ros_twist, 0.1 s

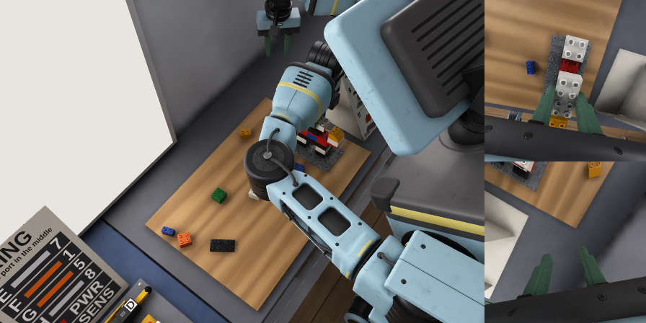R 662 -219 936, 0 1 -100, 75 66 1, 41. L 463 -119 872, 0 0 -100, -3 -100 0, 31. Base. Camera 153 535 1741, 37 -41 -83, -79 -61 -6

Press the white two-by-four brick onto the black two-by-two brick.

right_twist: {linear: {x: 0.000, y: 0.000, z: 0.000}, angular: {x: 0.00, y: 0.00, z: 0.00}}
right_gripper: {position: 0.041}
left_twist: {linear: {x: 0.000, y: -0.006, z: -0.023}, angular: {x: 0.00, y: 0.00, z: 0.00}}
left_gripper: {position: 0.001}
cmd_vel: {linear: {x: 0.000, y: 0.000}, angular: {z: 0.00}}
